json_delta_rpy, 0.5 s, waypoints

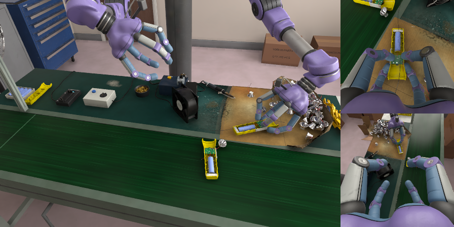R 726 -53 300, -4 74 -67, 69 -47 -55, 81, tips 0 -50 179, 50 0 179, 0 50 179, -50 0 179. L 721 325 26, 16 -65 -74, -56 -68 47, 39, tips 0 28 174, 23 0 172, 7 -30 175, -29 8 175. Camera 1428 19 661, -77 -6 -63, -3 100 -5

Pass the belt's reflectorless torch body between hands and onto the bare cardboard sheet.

{"right": {"position": {"x": 0.0, "y": 0.1, "z": 0.0}, "thumb": {"thumb_x": 0.0, "thumb_y": -0.1, "thumb_z": 0.0}, "index": {"index_x": -0.4, "index_y": 0.0, "index_z": 0.2}, "middle": {"middle_x": -0.6, "middle_y": 0.8, "middle_z": 0.2}, "ring": {"ring_x": 0.1, "ring_y": 0.0, "ring_z": 0.1}}, "left": {"position": {"x": 2.9, "y": -7.8, "z": 12.5}, "rotation": {"roll": 0.1, "pitch": 0.0, "yaw": 0.0}, "grip": 0.43, "thumb": {"thumb_x": 0.0, "thumb_y": 21.7, "thumb_z": 5.2}, "index": {"index_x": 27.6, "index_y": 0.0, "index_z": 6.8}, "middle": {"middle_x": -8.0, "middle_y": -22.5, "middle_z": 4.4}, "ring": {"ring_x": -22.2, "ring_y": -8.3, "ring_z": 4.6}}}
